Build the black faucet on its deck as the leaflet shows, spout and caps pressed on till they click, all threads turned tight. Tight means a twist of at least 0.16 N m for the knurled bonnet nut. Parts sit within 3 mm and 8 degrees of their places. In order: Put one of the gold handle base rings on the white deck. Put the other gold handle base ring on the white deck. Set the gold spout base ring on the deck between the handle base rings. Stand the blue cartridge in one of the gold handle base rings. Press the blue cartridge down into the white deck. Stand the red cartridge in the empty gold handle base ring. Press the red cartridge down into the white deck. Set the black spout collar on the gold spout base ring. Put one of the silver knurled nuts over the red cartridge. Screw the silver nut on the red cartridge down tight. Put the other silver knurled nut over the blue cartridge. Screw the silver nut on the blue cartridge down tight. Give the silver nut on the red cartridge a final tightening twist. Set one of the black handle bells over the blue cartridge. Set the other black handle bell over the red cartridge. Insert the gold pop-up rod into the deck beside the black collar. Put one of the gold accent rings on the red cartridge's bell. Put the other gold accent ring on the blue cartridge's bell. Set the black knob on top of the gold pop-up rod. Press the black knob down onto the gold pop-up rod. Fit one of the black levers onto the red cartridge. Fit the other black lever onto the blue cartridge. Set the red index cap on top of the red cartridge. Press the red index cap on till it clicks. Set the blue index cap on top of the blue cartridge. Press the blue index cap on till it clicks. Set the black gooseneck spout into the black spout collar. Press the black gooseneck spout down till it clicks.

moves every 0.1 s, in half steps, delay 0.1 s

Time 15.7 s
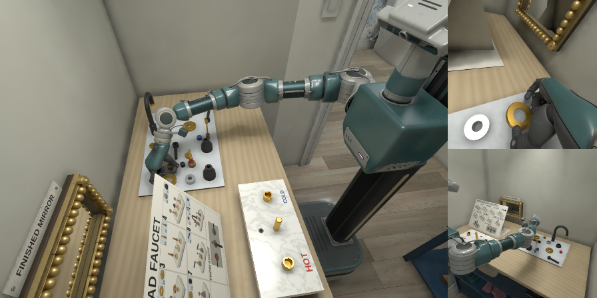C547 R446673374522596483438500421036t515512612i515581612m506543574r490540566l478539560e524621431

R504522499
R502512499
hold
hold
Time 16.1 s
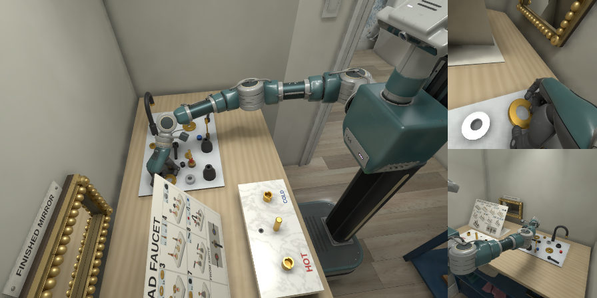C547 R446677374522596483438500421036t516512611i515581612m506543574r490540566l478539560e524623430

R504506499t500504496i500497496
R504510499t501506495i501495495
hold
R502504499t499500502i500498501l501500499
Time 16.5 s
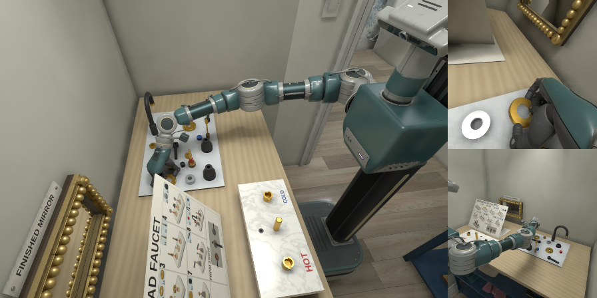C547 R446678374522596483438500421032t517515608i516580608m506543574r490540566l478539560e524623429

Rt498502503i500496502m500500497r500500497l501500497
hold
Rt499504499i501494498m500500497r500500497l501500497
Rm500500497r500500497l501500497
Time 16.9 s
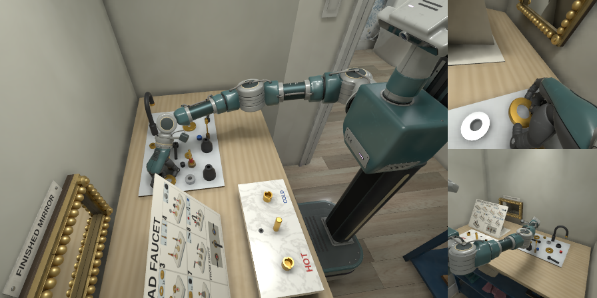C547 R445677373522596483438500421032t516515609i515580610m506544572r490540563l479539557e524623429

hold
Rm500500497r500500497l500500498
Rt499505500i501494499m500500497l500501498
Rt499510499i501490497m500500497r500501498
R504502499t500513498i502487496m500500497r500501498
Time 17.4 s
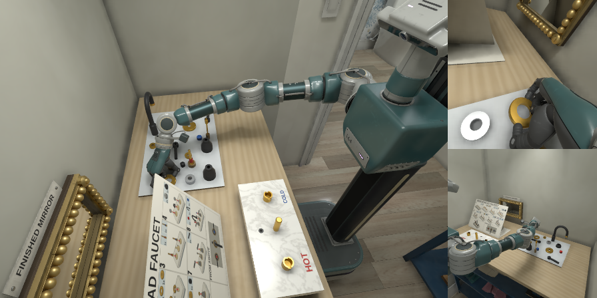C547 R445678373522596483438500421032t516515608i516579609m506544568r490540560l479539554e524623429

R504490499l500501499
R504472499t500512498i501489497m500501498r499501498l500501499
R506440499l500501499
R509412498l500501499
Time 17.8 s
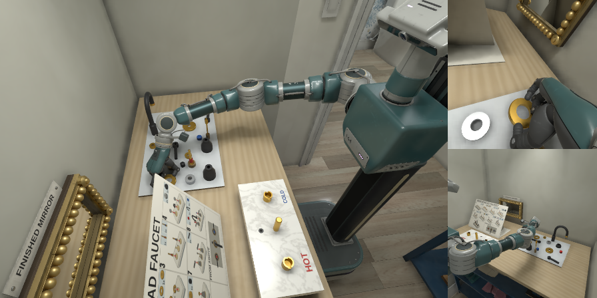C547 R446676373522596483438500421030t516515608i516577608m506544565r490541558l479541553e524623430

R512394493t501513496i502488496r500501499
R517386488e497440512
R523386479
R531390474
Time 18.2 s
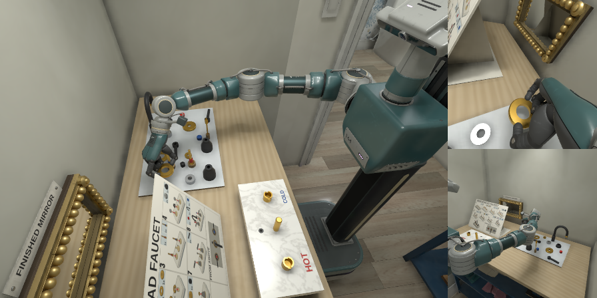C547 R447656372522596483438500421030t516516608i516578608m506545564r490542557l478542552e524613434

R541398464502500500500
R551404457
R562418447
R570434438e508458508
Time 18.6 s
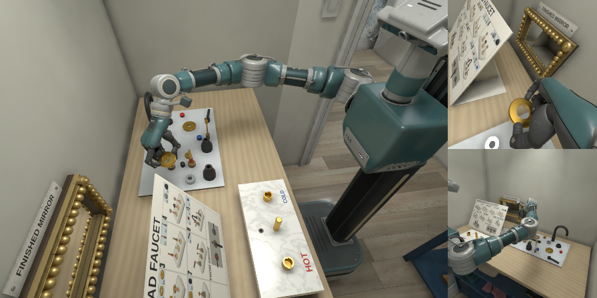C547 R455635365521596483438500421030t517516608i516578608m506545564r490542557l478542552e525602438

R578452430
R583466425
R586482424
R588492424
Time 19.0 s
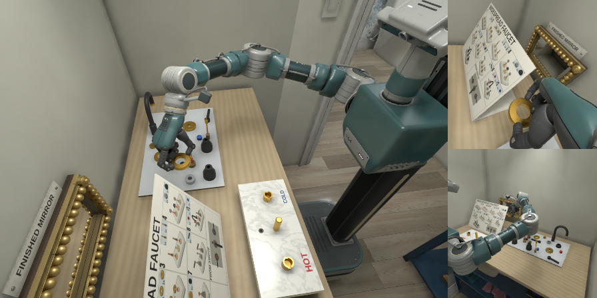C547 R470624352521596483438500421030t517516608i516578608m506545564r490542557l478542552e527595439

R588498422
R588500422e500476475
R588500422
R588500422
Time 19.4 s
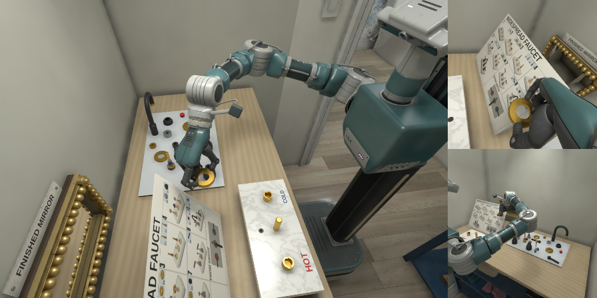C547 R487623336521596483438500421030t517516608i516578608m506545564r490542557l478542552e527591436

R588500422
R588502422
R588506422e503472445
R586512422
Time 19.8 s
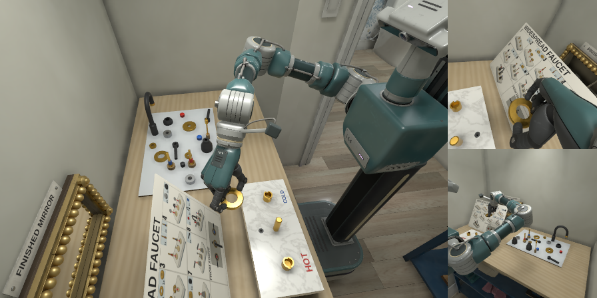C547 R505624320522596483439500421030t517516608i516578608m506545564r490542557l478542552e527586428

R585522426
R582536429
R575554435500502500500
R565568441e503508437
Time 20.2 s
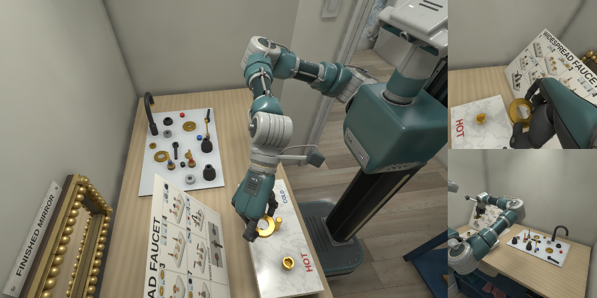C547 R522628305522596483439500421030t517516608i516578608m506545564r490542557l478542552e528582415

R546578460e499520451
R528576476e497524469
R514560491
R507538496
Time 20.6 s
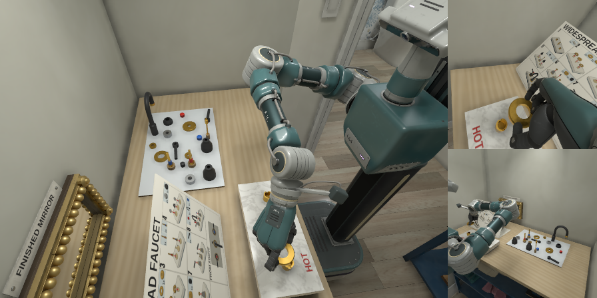C547 R531643296522596483438500422030t517516608i516578608m506545564r490542557l478542552e528585405

R504516499
hold
hold
hold
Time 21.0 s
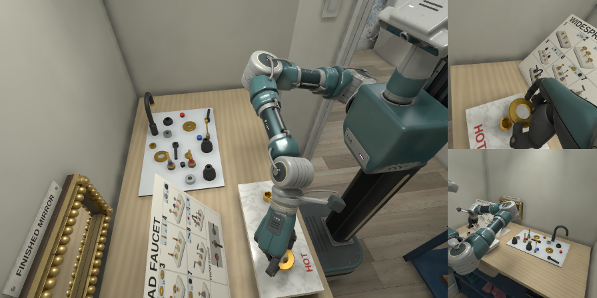C547 R532648295522596483438500422030t517516608i516578608m506545564r490542557l478542552e527587404

hold
R500500500
R500500502
hold
R501500502
hold
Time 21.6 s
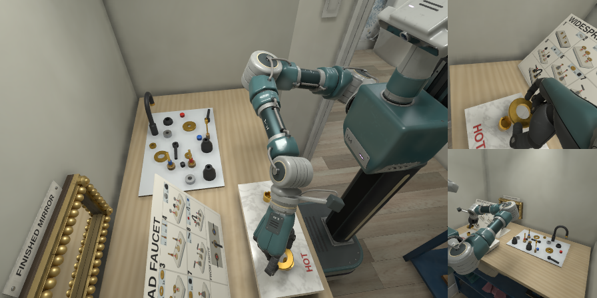C547 R532648296522596483438500422030t517516608i516578608m506545564r490542557l478542552e527587404

hold
R512510501499500498500
R524522502497498495500
R533534501497498493500
R533536501497500493500
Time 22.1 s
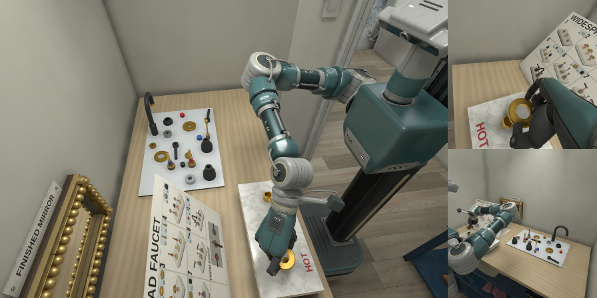C547 R534651296523596482438500421030t517516608i516578608m506545564r490542557l478542552e527589405

R524534502497500495500
R512528501
R502518500
Rt500513495i502488497m500500499r500501499l500500499
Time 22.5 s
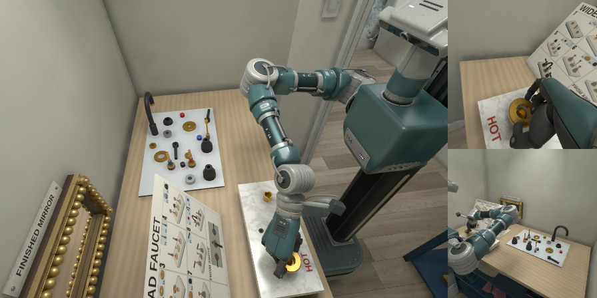C547 R538657296527594481439501421030t517516608i516578608m506545564r490542557l478542552e526593404

hold
hold
R504498499500500502500
R504500499
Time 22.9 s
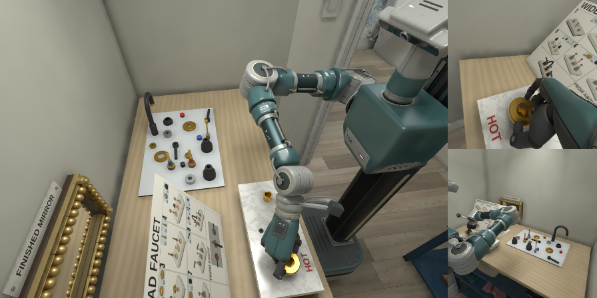C547 R538658296527594481439501421029t517518607i516580609m506545563r490543556l478542551e526594404

R504504501500500502500
R502508500e500498498
R502510500
R502508499
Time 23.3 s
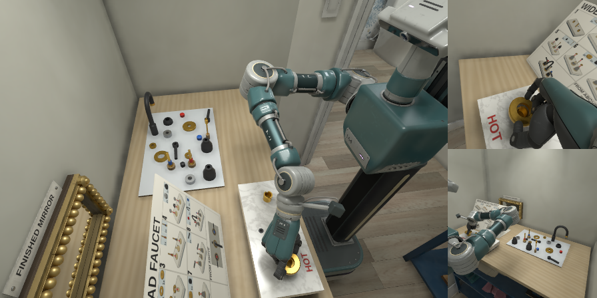C547 R539659296526595480439500421029t517518607i516580609m506545563r490543556l478542551e526594404

R502508500
Rt499510497i502485495
hold
hold
R502500499
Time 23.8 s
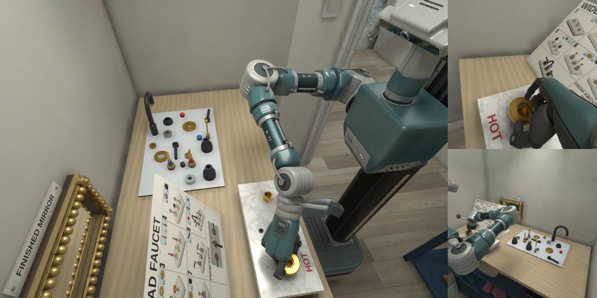C547 R538660296526595480439500421029t517518607i516580609m506545563r490543556l478542551e526594404

R502494499
hold
hold
hold
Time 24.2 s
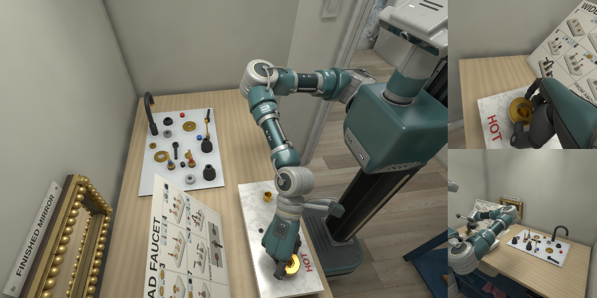C547 R539659296526595480439500421029t516518607i516580609m506545563r490543556l478542551e526594404

R503498503497502503500
R505498505494502507500
hold
R502502500
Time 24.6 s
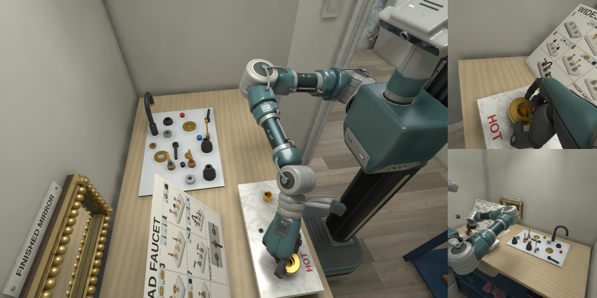C547 R539659297523595478438497422029t516518607i516580609m506545563r490543556l478542551e526594405

R502506499
R502510499
R502508500
R502504500
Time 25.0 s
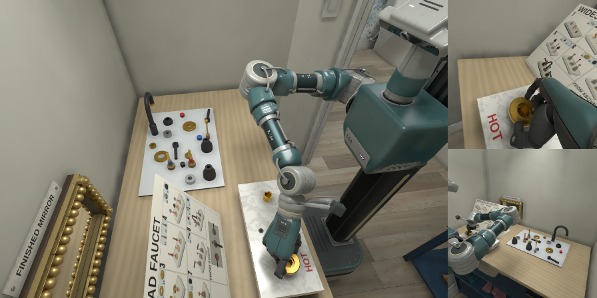C547 R539660297523595478438497422029t516518607i516580609m506545563r490543556l478542551e525595405

hold
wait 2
R502512499500500502500
R502524499
R502528500
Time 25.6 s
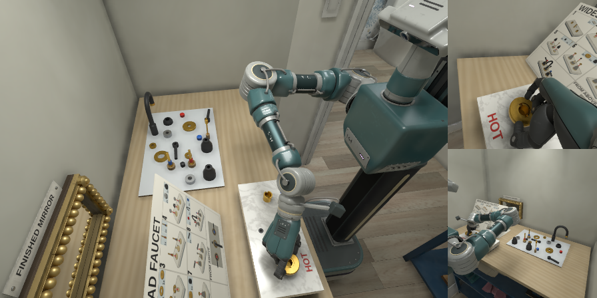C547 R539662297522595478438496422029t516518607i516580609m506545563r490543556l478542551e525596405

R502520500
R502512500
hold
hold
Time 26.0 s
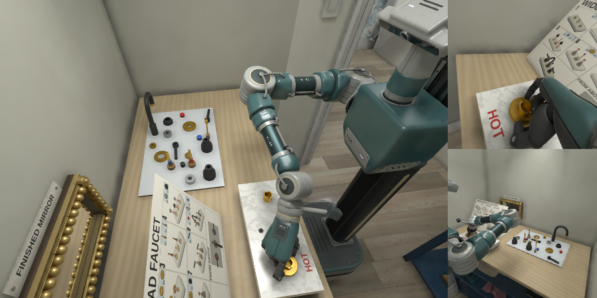C547 R539666297522595477438496422029t516518607i516580609m506545563r490543556l478542551e525599404

hold
Rt500505499i500492498
Rt500500499i500500501
Rt500499500i500501502
Rt500499500i500503503
Rt500497502i500503504
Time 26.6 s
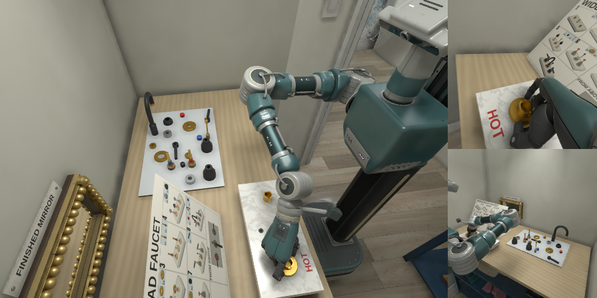C547 R539666297522595477438496422030t516517607i516580610m506545562r490543556l478542551e525599404

Rt499497504i500503505
R504502499t499497504i500502503
Ri500499500
R504500499i500500499
R502494499e503488497
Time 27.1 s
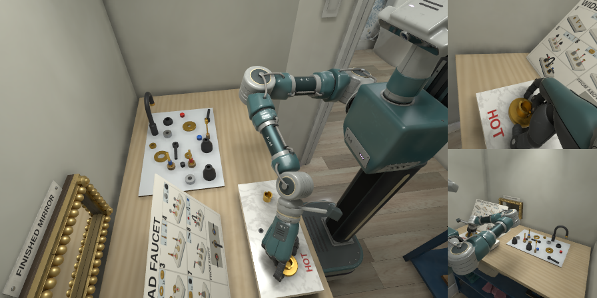C547 R539666297522595477438496422035t515514611i516583615m506545563r490543556l478542551e525599404

R502490499t500499500
R502486499t500497502m500500502r500499502l500499501
R501476502500504500500m500499506r500498504l500499504
R497458505500512500500i499499500m500498507r500497505l501498506
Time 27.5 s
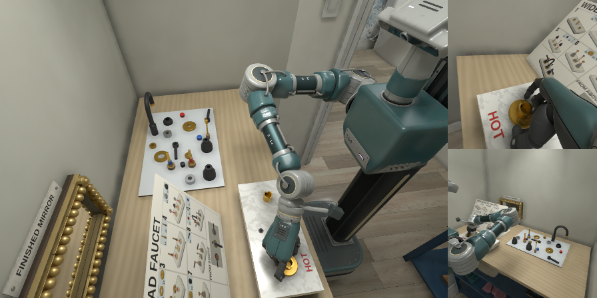C547 R539664296522595478438496422037t515512612i516583614m506545564r490542557l478541551e525597404

R486440515502524500500m500499507r500499506
R470426532502534500500m500500505l500500502e508446529
R451428552500540500500t500500499m500501504r500500504l500500502
R437440567500542500500r500500502
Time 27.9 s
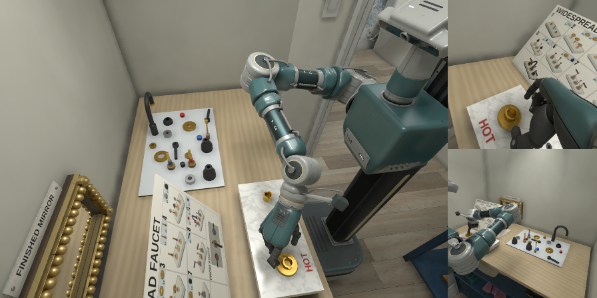C547 R534651301518595474425496434037t515511613i515582614m506543572r490541563l478540557e526590407

R427460575502542500500r500500502
R422474578502542500500r500500501l501500502e506478561
R422486580502542500500e507484559
R420492580502544500500e506490555
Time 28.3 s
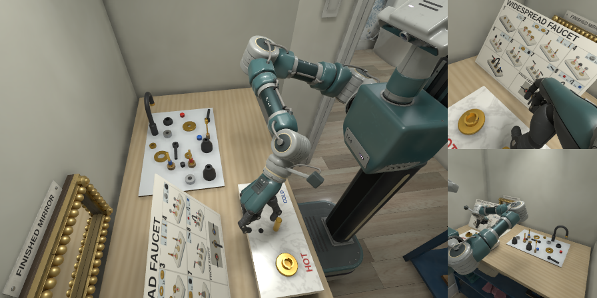C547 R519643317510595470409497460037t515511612i515582614m506544574r490541566l479539559e527583420

R420496580502544500500e505498550
R420498580500544500500e506502546
R420500580500542500500e507502541
R420498578502542500500e508498537
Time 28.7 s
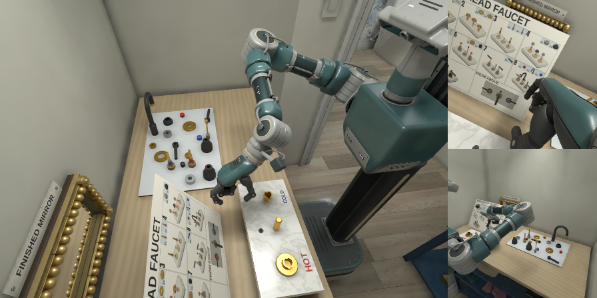C547 R501643333501595469401497490037t515511612i515582614m506544574r490540566l479539559e528582431

R420498578502542500500
R422498578502544499500
R420500580500544498500
R420500578500544500500e504504519
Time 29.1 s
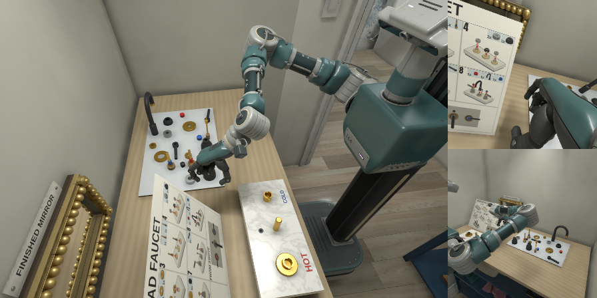C547 R484642350493595470402499520037t515511612i515582614m506544574r490540566l479539559e530582438

R420500578502542500500e502502511
R420496578502542500500e501504506
R420498578502544500500e498510501
R420500578500544500500e495514497
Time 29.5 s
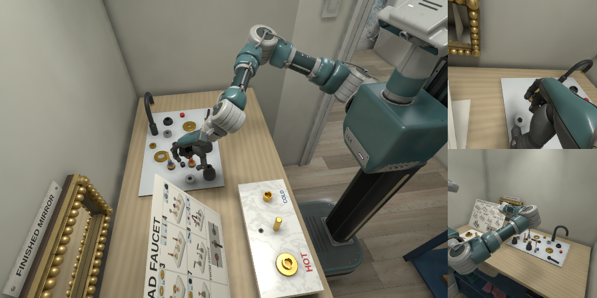C547 R467642367485595474412499548037t515511612i515582614m506544574r490540566l479539559e530583442

R421500576500542500500e492514490
R421506576500542500500e490516483
R421512576502542500500
R423522574500544500500
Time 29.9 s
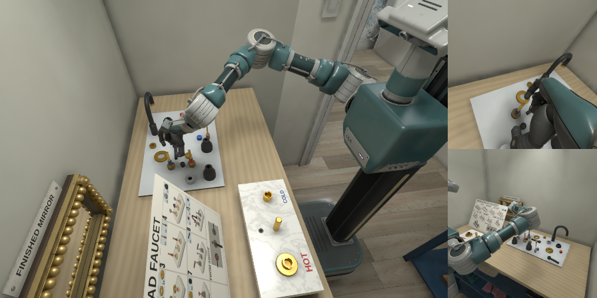C547 R450643383479595479431500572037t515511612i515582614m506544574r490540566l479539559e529586440

R428538569500544500500
R433554564500544500500
R447570549500540500500
R466582531500538500500
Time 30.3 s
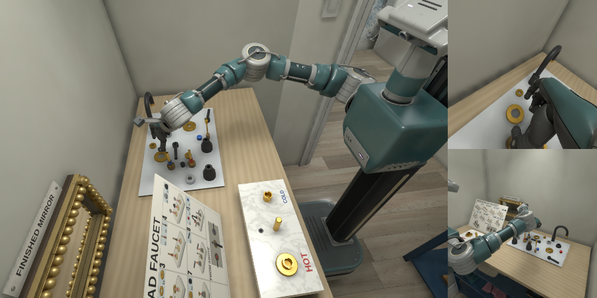C547 R435652398475596486456501590037t515511612i515582614m506544574r490540566l479539559e525594433

R485578513502528500500e488556438
R498556501502514500500
R502528499
R504512499
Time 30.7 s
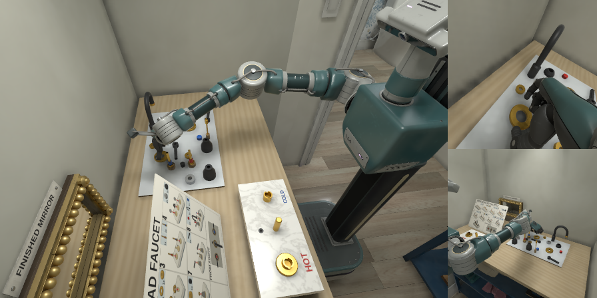C547 R431666401473596491471501596037t515511612i515582614m506544574r490540566l479539560e523604422

hold
hold
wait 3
R504496499
hold
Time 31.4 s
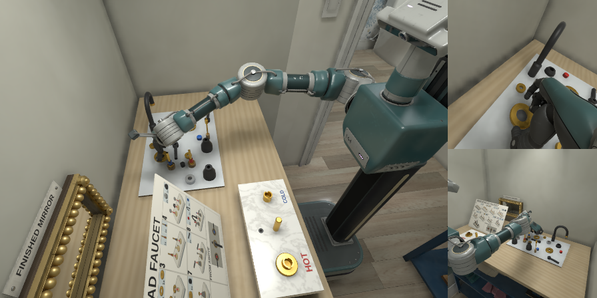C547 R431667401473596491471501596037t515511612i515582614m506544574r490540566l479539560e523605422

hold
hold
R506502508502510500500t500501500
R510506517502518500500t500501499i500499499
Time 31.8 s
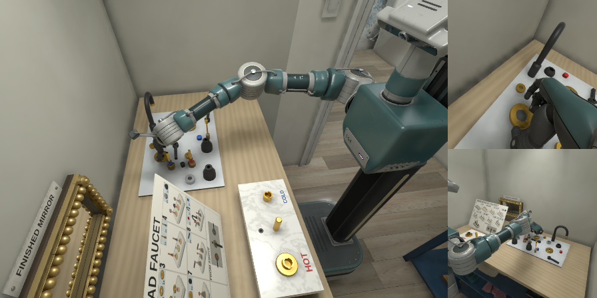C547 R432667402473596491471501596037t515511612i515582614m506544574r490540566l479539560e523605423

R509506514502516500500
hold
R504498499i500500499
R504498499
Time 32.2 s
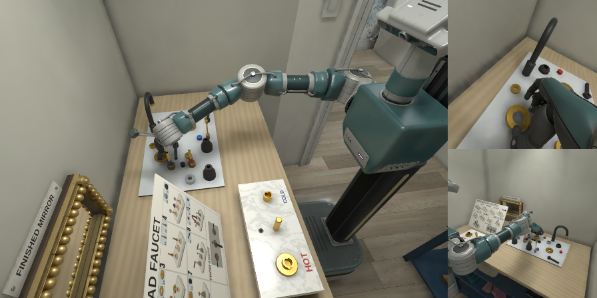C547 R432668404472596495480500598036t515512611i515581613m506544574r490540566l479539560e523606421

R504500499
R504514501
R504528499
R504534499
R502530499
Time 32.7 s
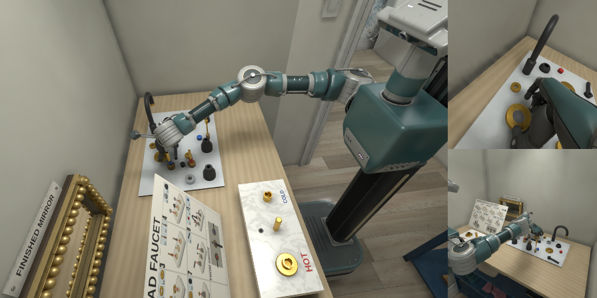C547 R433671404472596495480500598036t515512611i515581612m506544574r490540566l479539560e523608421

R504524499
R504518499
R502508499500498500500
R502502499
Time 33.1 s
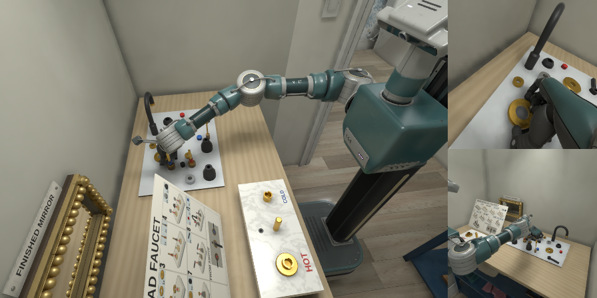C547 R433676404472596495480500598036t515512611i515582612m506544574r490540566l479539560e523611421

Rt499500500
hold
Rt499502500i500498500
R504506499t500505500i501495500m500500499r500500499l500500499
R504508499i501494499m500500497r500500497l500500497
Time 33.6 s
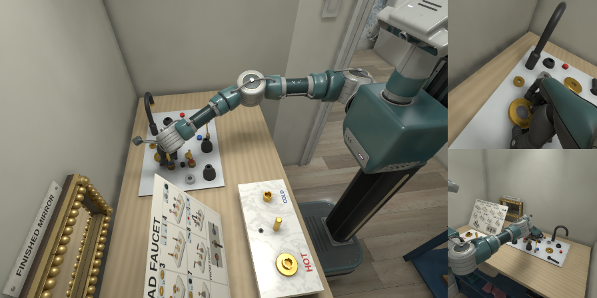C547 R433677404472596494479500598036t515512611i515581612m506544574r490540566l479539559e523611421

R504510499t500505500
R502510499i500496499m500500497r500500497
Rm500500497r500500497l501501498
Rm500500497l501501498
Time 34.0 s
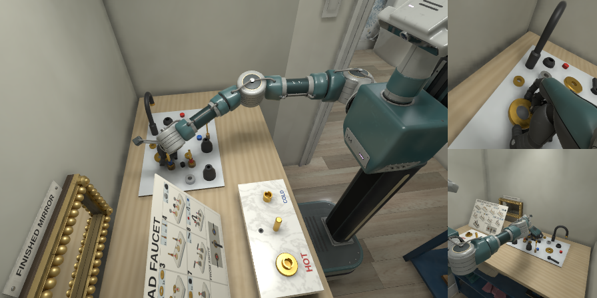C547 R433677404472596494479500598034t516513610i516580612m506544570r490540562l479540557e523612421

Rm500500497r500500497l500501498
hold
Rm500500497r500501498l500500498
hold
Rt500507500i501495499
Rt500511499i501490498r499501499
Rt500515498i501487497m500501499l500501499
Rm500501498r500501498
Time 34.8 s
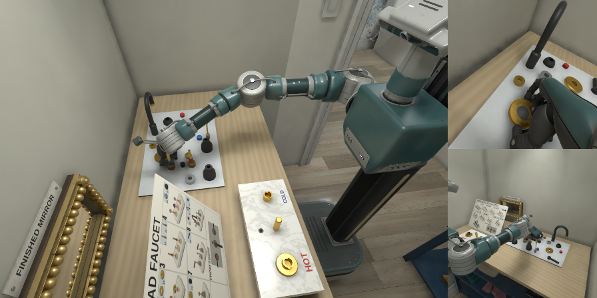C547 R433677404472596494479500598033t516514610i516579611m506544565r490542558l479541553e523612421

R504508501i501488497r500501498l500501499
hold
Rl500500499
R504498501
R504482501
R504454501
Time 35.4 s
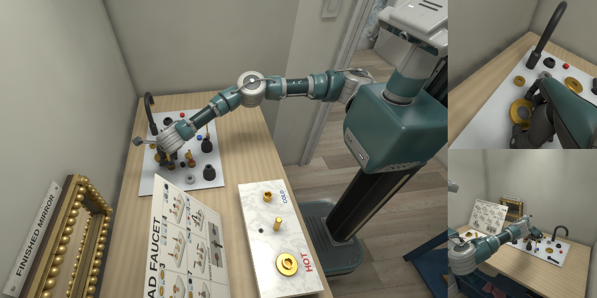C547 R433677404472596494479500598032t516515610i515578611m506545563r490543556l478542551e523612421

R504428499e501456504
R504408499
R507408497
R516426493500494500500
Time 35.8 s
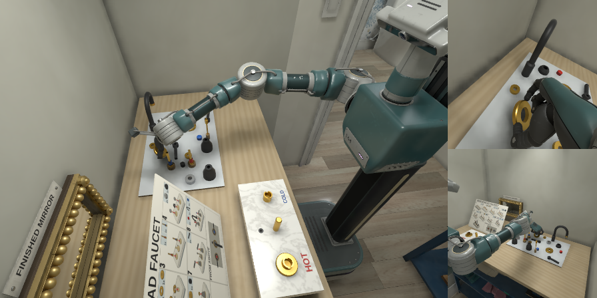C547 R433665404472596494479500598030t515516611i515577611m506545563r490543556l478542551e523604423

R530446485500488500500
R556462472500478500500
R578470457500472500500e517456559
R594478450500466500500e519458558
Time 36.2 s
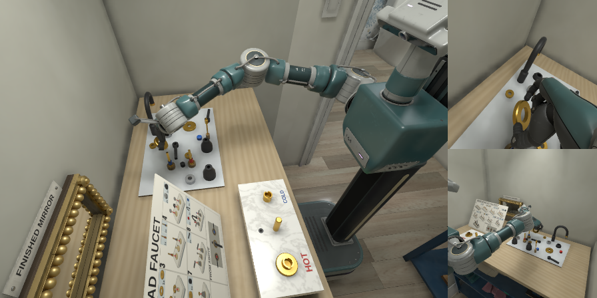C547 R438653401473596492471500596030t515516611i515577611m506545563r490543556l478542551e525595431

R599482447500464498500
R599486445500464498500
R599488445500464498500
R600490443500464498500e514478526
